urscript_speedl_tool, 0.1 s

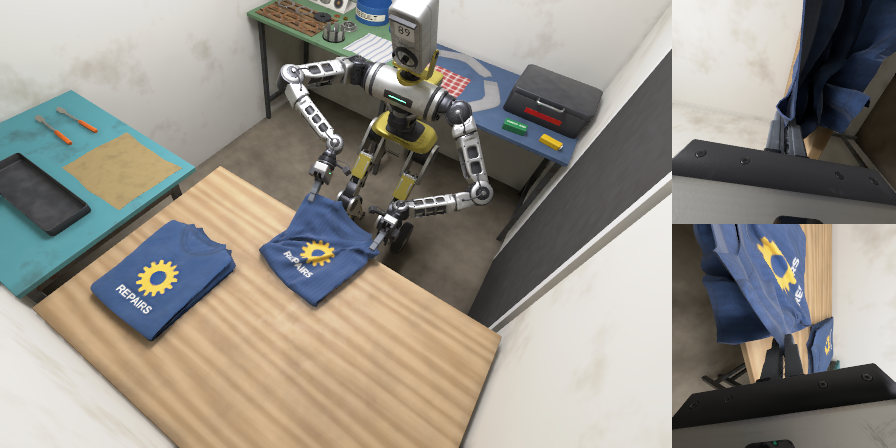R -6 959 820, -34 53 -77, -21 -85 -49, 5. L 209 1014 658, -55 0 -83, 0 100 0, 3. Base. Camera 1841, 7 80 60, 100 -8 0

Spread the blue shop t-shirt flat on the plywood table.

speedl(in_tool([-0.003, 0.022, -0.001, -0.04, -0.03, 0.03]), a=5) # right
rq_move(240) # right
speedl(in_tool([0.004, -0.057, -0.009, -0.22, 0.01, 0.02]), a=5) # left
rq_move(255) # left
set_base([0.000, 0.000, 0.00])
